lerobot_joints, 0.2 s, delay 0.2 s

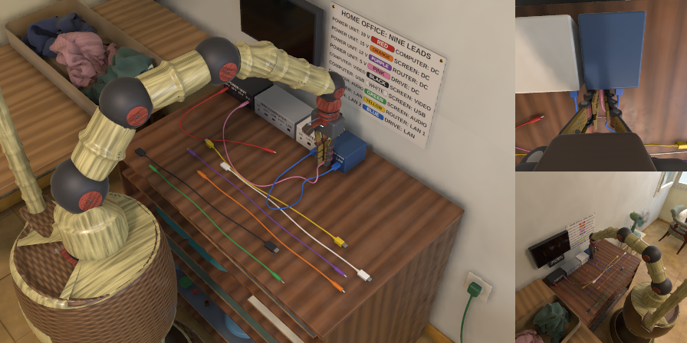R joints 9 41 34 53 0 51 -8, 748 -115 741, -1 0 -100, -1 -100 0, 9. Torso joints 131. Base. Camera -301 -990 2063, 46 53 -71, 73 -68 -2
{"j1.pos": 9.1, "j2.pos": 40.9, "j3.pos": 34.1, "j4.pos": 53.4, "j5.pos": -0.3, "j6.pos": 51.4, "j7.pos": -8.3, "grip.pos": 7, "t1.pos": 130.6, "forward.pos": 0.0, "left.pos": 0.0, "turn_left.pos": 0.0}

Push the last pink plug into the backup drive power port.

{"j1.pos": 9.0, "j2.pos": 40.7, "j3.pos": 34.3, "j4.pos": 53.7, "j5.pos": -0.3, "j6.pos": 51.3, "j7.pos": -8.3, "grip.pos": 18, "t1.pos": 130.6, "forward.pos": -0.2, "left.pos": 0.0, "turn_left.pos": 0.0}
